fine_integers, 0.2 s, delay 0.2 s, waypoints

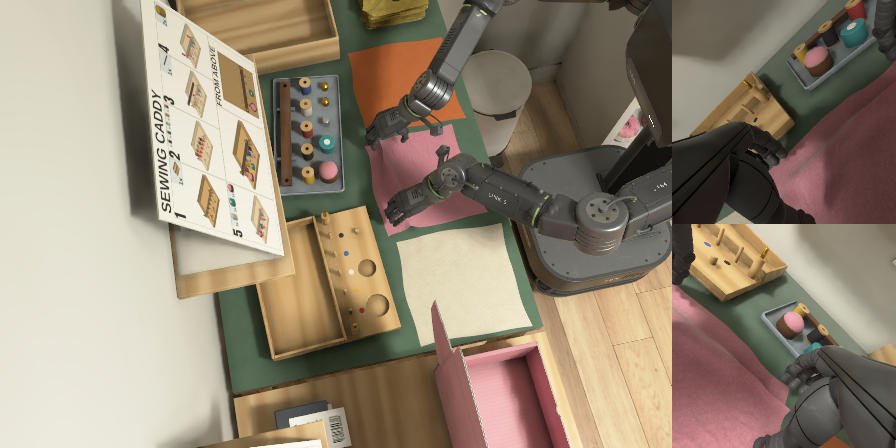R 681 -86 35, 0 0 -100, 100 2 0, 60, tips 13 3 104, 18 76 105, 3 76 105, -11 76 102, -23 77 91. L 678 91 35, -1 0 -100, -100 -2 1, 61, tips 12 -3 105, 18 -77 106, 4 -76 105, -11 -76 102, -23 -77 91. Base. Camera 893 640 1458, -3 -36 -93, -98 20 -4
68060,-8632,3515,-21972,-22405,38,5991,1261,332,10420,1765,7585,10511,340,7580,10535,-1053,7625,10223,-2330,7692,9106,67774,9126,3495,22356,-22010,-77,6092,1242,-292,10506,1751,-7661,10561,352,-7627,10539,-1084,-7625,10205,-2315,-7727,9078,0,0,0

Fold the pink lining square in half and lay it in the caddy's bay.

67221,-8204,3698,-21974,-22408,33,5975,1278,294,10409,1760,7602,10505,337,7553,10534,-1059,7684,10224,-2354,7661,9174,66819,9208,3680,22356,-22014,-77,5790,1289,-276,10413,1749,-7581,10484,354,-7565,10503,-1091,-7661,10206,-2312,-7710,9084,20,-2,0
